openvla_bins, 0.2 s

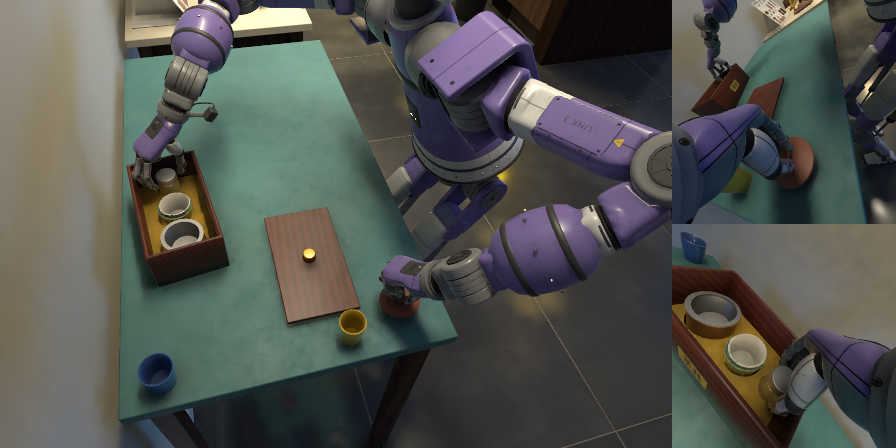R -373 -104 1023, -4 63 78, -75 50 -44, 51, tips 15 14 124, 24 80 125, 6 79 125, -10 40 65. L 127 137 903, -4 63 77, 73 55 -41, 9, tips 15 -34 124, 23 -58 125, 5 -58 125, -10 -43 55. Base. Camera 820, 4 -63 -77

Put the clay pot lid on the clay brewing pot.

128 128 128 128 128 128 135 128 128 128 128 128 128 128 128 128 128 128 128 122 117 114 128 127 127 0 128 128 128 128 128 128 128 128 128 128 128 128 128 128 128
